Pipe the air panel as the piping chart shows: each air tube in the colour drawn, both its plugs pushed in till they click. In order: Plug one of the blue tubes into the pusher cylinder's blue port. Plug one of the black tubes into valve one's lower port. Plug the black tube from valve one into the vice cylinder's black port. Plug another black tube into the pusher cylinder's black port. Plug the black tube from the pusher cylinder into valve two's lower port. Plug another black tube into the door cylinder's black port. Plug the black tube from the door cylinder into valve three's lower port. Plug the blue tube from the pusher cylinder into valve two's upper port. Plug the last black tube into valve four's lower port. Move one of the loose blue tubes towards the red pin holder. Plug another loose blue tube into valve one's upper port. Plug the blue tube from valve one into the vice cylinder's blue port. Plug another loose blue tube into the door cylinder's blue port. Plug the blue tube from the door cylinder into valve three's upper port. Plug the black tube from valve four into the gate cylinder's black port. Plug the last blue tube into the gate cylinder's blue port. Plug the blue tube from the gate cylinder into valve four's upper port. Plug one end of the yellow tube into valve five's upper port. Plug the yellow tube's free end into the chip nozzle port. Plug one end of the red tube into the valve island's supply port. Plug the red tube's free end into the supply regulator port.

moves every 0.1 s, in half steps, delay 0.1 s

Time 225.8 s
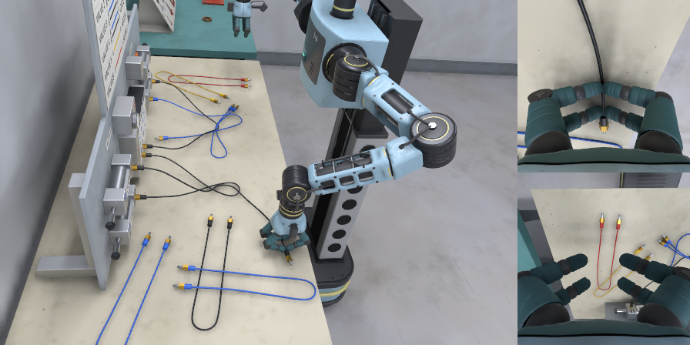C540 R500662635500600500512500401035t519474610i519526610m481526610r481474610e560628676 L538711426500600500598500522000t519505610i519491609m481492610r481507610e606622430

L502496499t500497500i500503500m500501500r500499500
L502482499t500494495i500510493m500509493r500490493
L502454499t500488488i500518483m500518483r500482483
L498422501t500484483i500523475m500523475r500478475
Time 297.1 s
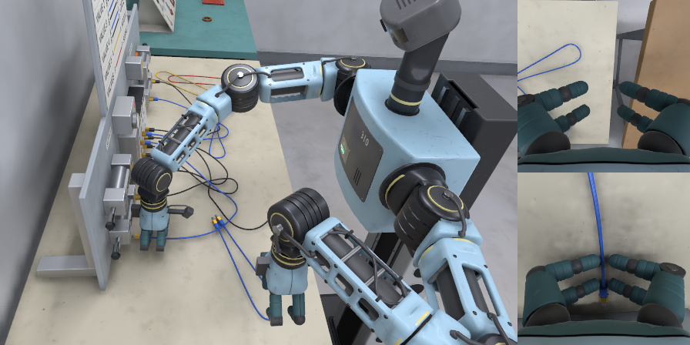C540 R457711424500600499503499400006t519490608i519511608m481511608r481488608e503629480 L525662354500600500512500401035t519526610i519474610m481474611r481526610e581618303

Rt500504501i500496501m500496501r500504501
Rt500504501i500496501m500495501r500504501
Rt500504500i500496500m500500501r500499500
R504504502t500505500i500495500m500501500r500499500
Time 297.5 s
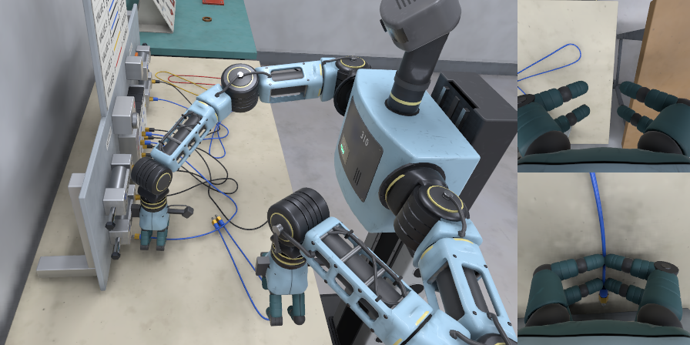C540 R457711424499600499503499400000t519494609i519508609m481508610r481491609e503629480 L525662354500600500512500401035t519526610i519474610m481474611r481526610e581618303

R511502504t500505500
R521494504t500503498i500495497m500495497r500505497
R541486500501498502500t500508492i500486488m500485489r500514489
R556472493501494507500t500513486i500479479m500479481r500520481e494462528
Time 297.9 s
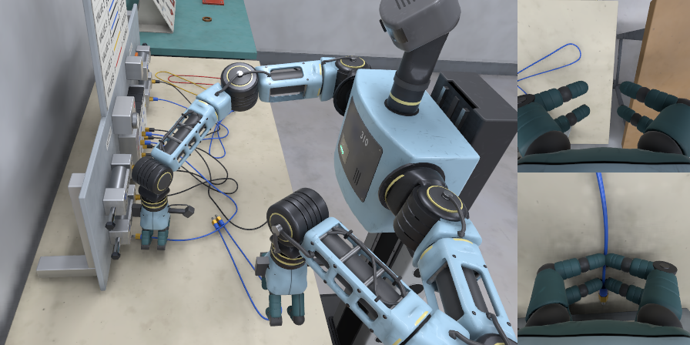C540 R459711424500600499503499400000t519495610i519508610m481507609r481492609e502627483 L525662354500600500512500401035t519526610i519474610m481474611r481526610e581618303

R551452480498490514500t500512488i500481482m500483484r500517485e495446519
R533438471499486518500
R513446472498488517500t500513487i500480480m500482482r500518483
R499464480499492511500t500514486i500479478m500481480r500519481
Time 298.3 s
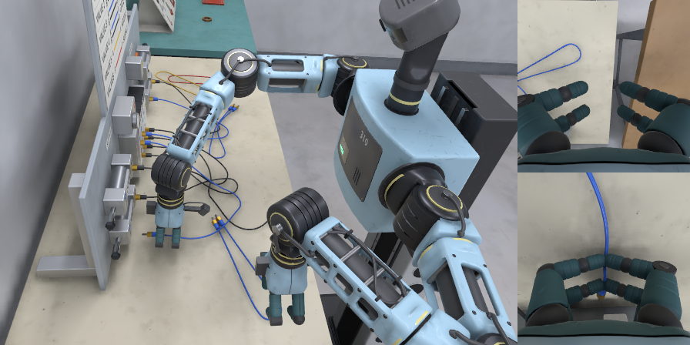C540 R466703420491600499509500400000t519496609i519507609m481505608r481493608e502618485 L525661354500600500512500401035t519526610i519474610m481474611r481526610e581618303

R495484491499496506500t500512488i500481482m500483484r500517485
Rt500510491i500485487m500487488r500513489
Rt500507494i500488491m500491492r500510493
hold
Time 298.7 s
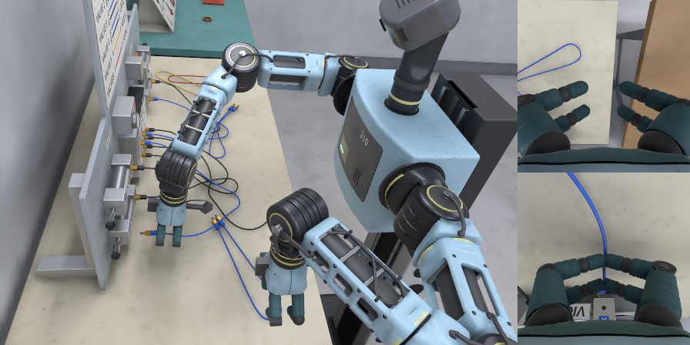C540 R465700418488599498512500401000t519496609i519507609m481505608r481493608e502617484 L525662354500600500512500401035t519526610i519474610m481474611r481526610e581618303

hold
Ri500488491m500490492
hold
R498498501499498508500
R497496500498496514500
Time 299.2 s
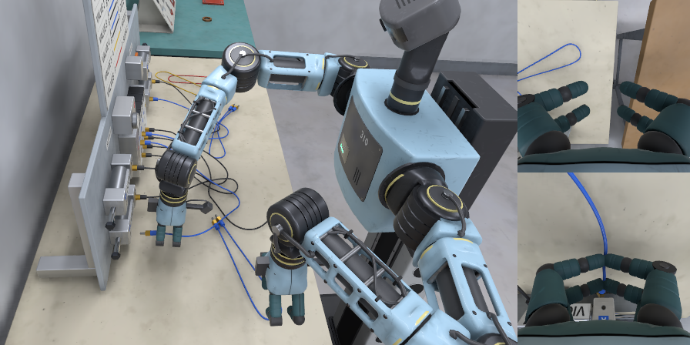C540 R465700418487599498512500401000t519495609i519507609m481505608r481493608e502617485 L525662354500600500512500401035t519526610i519474610m481474611r481526610e581618303

R493496498496496521500
R489496496496496521500
R486498498497496515500
R486498498
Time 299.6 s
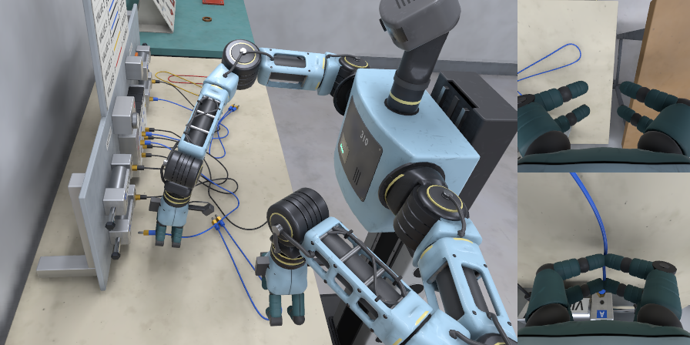C540 R463699417476597496515500401000t519495609i519507609m481505608r481493608e502615485 L525662354500600500512500401035t519526610i519474610m481474611r481526610e581618303

R486498501
R486498501
R484500503
R485500504r500510492
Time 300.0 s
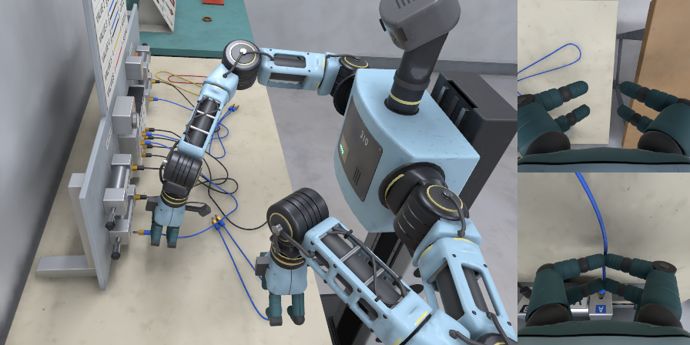C540 R460699417475597496515500401000t519495609i519507609m481505608r481493608e502616485 L525662354500600500512500401035t519526610i519474610m481474611r481526610e581618303

R490500503
hold
Rt500508493i500487490m500489491r500511491
Rt500510491i500485487m500487488r500513489
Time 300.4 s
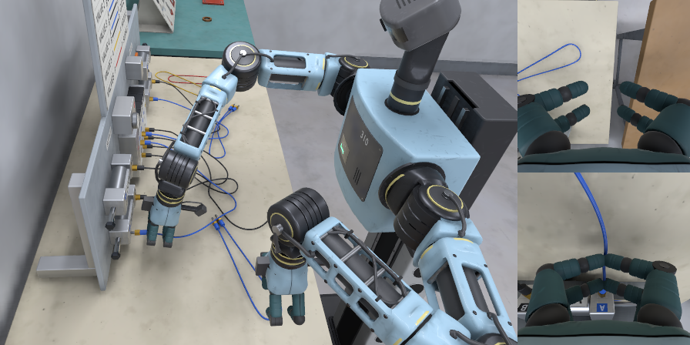C540 R459699417475597496515500401000t519495609i519507609m481505608r481493608e502617484 L525661354500600500512500401035t519526610i519474610m481474611r481526610e581618303

Rt500511490i500483485m500485486r500515487
R497500503t500513488i500481481m500483483r500517483
R491500502t500514486i500479479m500481480r500519481
R483500501i500479478m500481479r500519480
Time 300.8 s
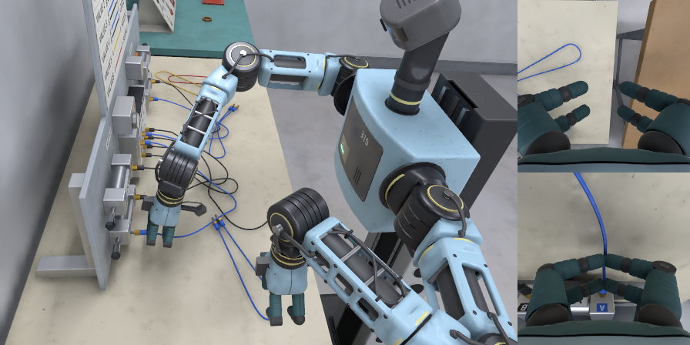C540 R459699417475597496515500401000t519496609i519507609m481505608r481494608e502617484 L525662354500600500512500401035t519526610i519474610m481474611r481526610e581618303

R476500499
R476500499
R474498500
R477498500
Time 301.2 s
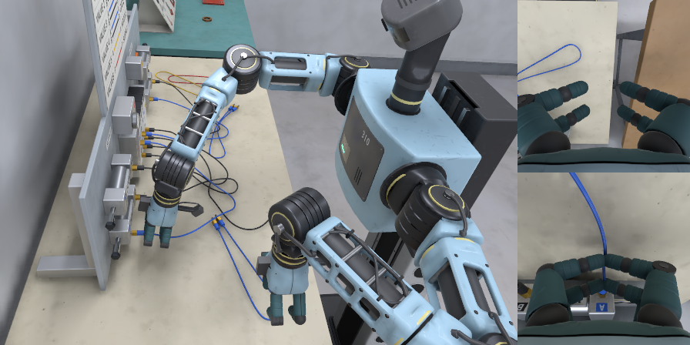C540 R456700417475597496515500401000t519496609i519507609m481505608r481494608e502619483 L526661354500600500512500401035t519526610i519474610m481474611r481526610e581618303

hold
hold
R488498502
R500498503
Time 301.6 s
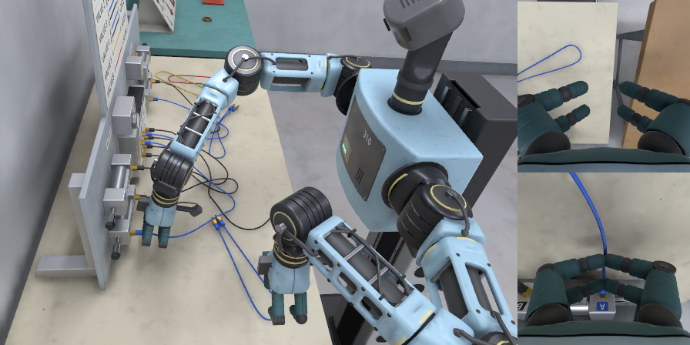C540 R456700417474597496515500401000t519496609i519507609m481505608r481494608e502619483 L526661354500600500512500401035t519526610i519474610m481474611r481526610e581618303

R508498504
R515498506502500499500e501486504
R517498505
Rt500514487i500480479m500482481r500518482
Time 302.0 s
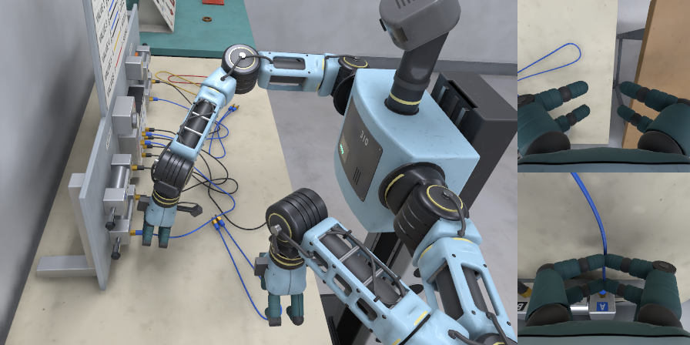C540 R457700417474597496515500401000t519496609i519507609m481505608r481494608e502617484 L524662354500600500512500401035t519526610i519474610m481474611r481526610e580618303

hold
R510496502t500514486i500479478m500481480r500519480
Rm500481479
hold
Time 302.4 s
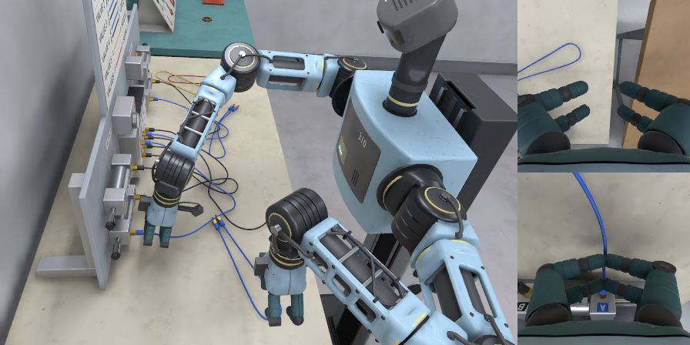C540 R457700417475597496515500401000t519496609i519507609m481505608r481494608e502616484 L525662354500600500512500401035t519526610i519474610m481474611r481526610e581619303

hold
hold
hold
hold
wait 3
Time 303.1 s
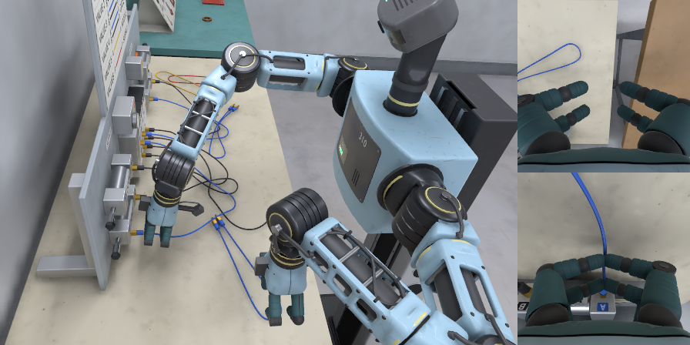C540 R457700417475597496515500401000t519496609i519507609m481505609r481494608e502616484 L525662354500600500512500401035t519526610i519474610m481474611r481526610e581619303

R503500503
R498500501498500501500t500509490i500484484m500486485r500514486
R500492503t500495498i500500496m500502496r500499497
R508478504t500482501i500516501m500517501r500483502
R523458510499500496500t500482502i500520502m500521502r500480503
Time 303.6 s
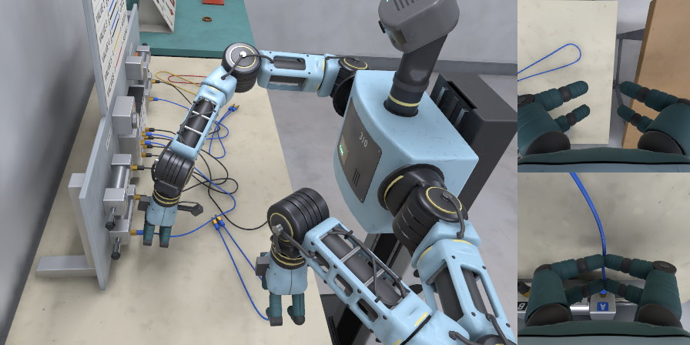C540 R457699417475597496515500401004t519489608i519509607m481509607r481490607e502616484 L525662354500600500512500401035t519526610i519474610m481474611r481526610e581619303

R541444516501502489500t500484502i500518503m500519503r500482503
R566440531503506475500i500509501m500509501r500491501
R589444541504516463500t500497500r500497500e504468540
R598458542501538463500
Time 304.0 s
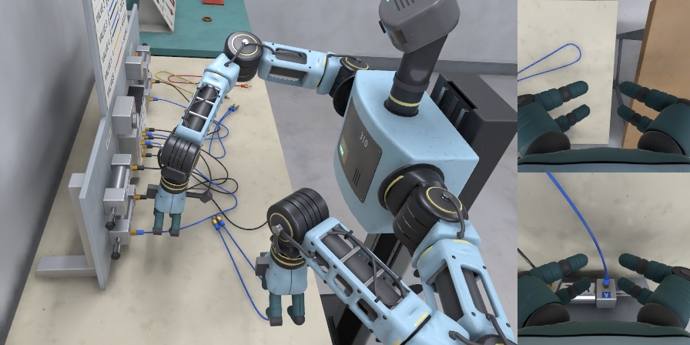C540 R465690421483598497513499401035t519474610i519525610m481526610r481474610e502612488 L525662354500600500512500401035t519526610i519474610m481474611r481526610e581619303

R597472535500564472500
R588484527499584480500
R580492520500594487500e508478522
R572498514499600493500e507476515
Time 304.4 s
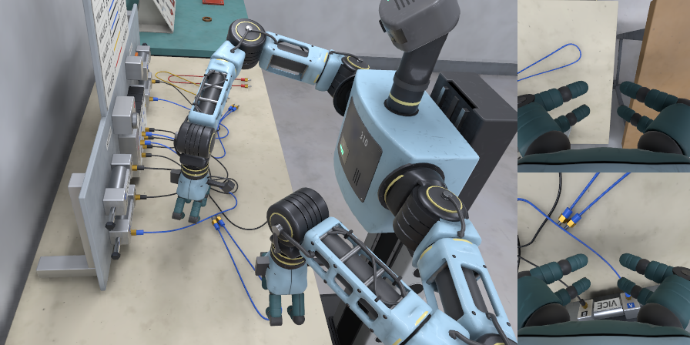C540 R483685427498600500469499405035t519474610i519526610m481526610r481474610e504606497 L525662354500600500512500401035t519526610i519474610m481474611r481526610e581618303

R569504509499602496500e506478508
R566510509500600497500e505484506
R562522510499594498500e503490500
R547542508499574498500
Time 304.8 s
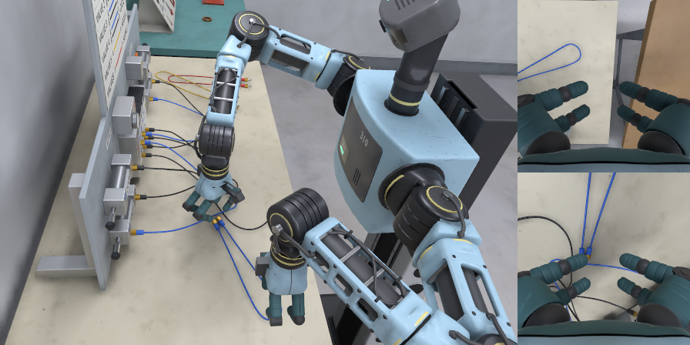C540 R494687428499600500421499439035t519474610i519526610m481526610r481474610e505603498 L525662354500600500512500401035t519526610i519474610m481474611r481526610e581618303

R532560505499550498500
R518560503
R508546504
R503524503500502500500
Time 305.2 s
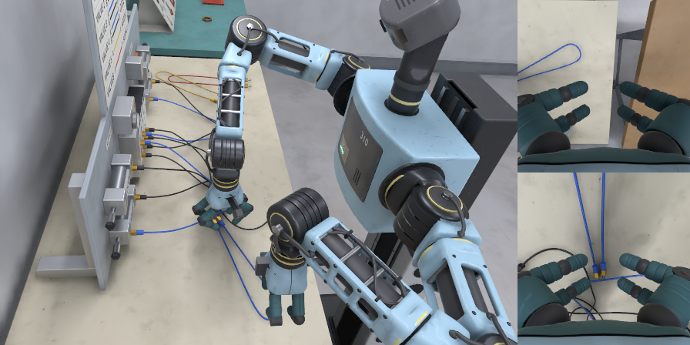C540 R498697428500600500409500458035t519474610i519526610m481526610r481474610e503606496 L525662354500600500512500401035t519526610i519474610m481474611r481526610e581618303

hold
hold
hold
R503516503t500505499i500495499m500495499r500505499
R504532502500498500500t500511499i500489499m500489499r500511499
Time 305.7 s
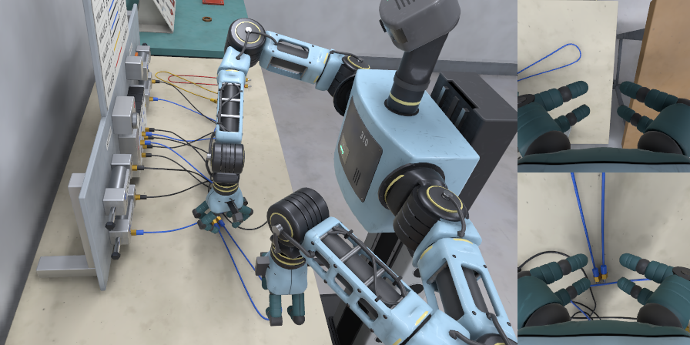C540 R498698429500600500409500458035t519474610i519526610m481526610r481474610e503607496 L525662354500600500512500401035t519526610i519474610m481474611r481526610e581618303

R504544502500496500500t500511499
R504544502t500505500i500494500m500494500r500506500
R503536503500496500500i500499500m500499500r500501500e497514490
R503528503t500504497i500493496m500493496r500506496
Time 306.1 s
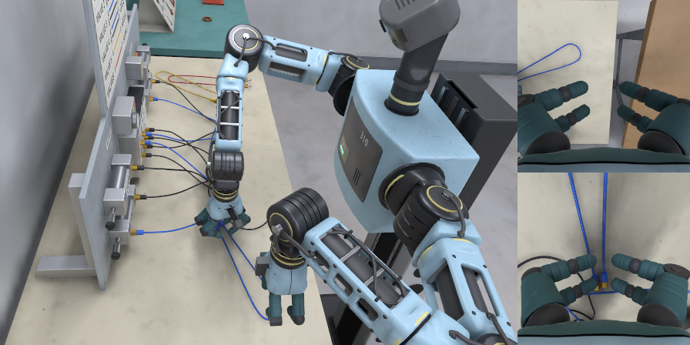C540 R498705428500600500410500457015t519485609i519516609m481516609r481484609e502611494 L525662354500600500512500401035t519526610i519474610m481474611r481526610e581618303

R503524503t500501499i500499499m500499499r500501499
R503522500t500505498i500493496m500493496r500507496
R501520502t500499501i500501501m500501501r500499501
R501516502t500503499i500495498m500495498r500505498
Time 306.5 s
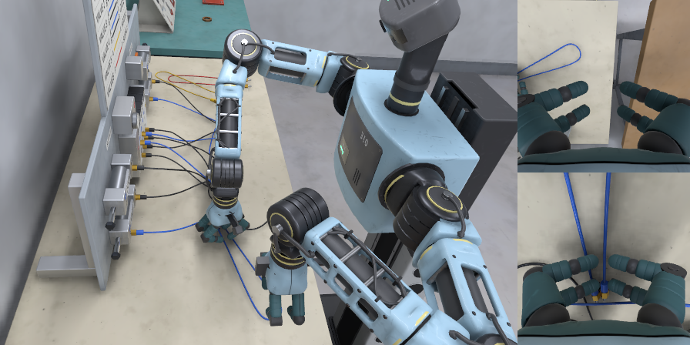C540 R498710429500600500410500456007t519488607i519512607m481512607r481488607e502613492 L525662354500600500512500401035t519526610i519474610m481474611r481526610e581618303

R501510502t500498502i500502503m500502503r500498503
Ri500502502m500502502r500498502
hold
R503502503r500498502
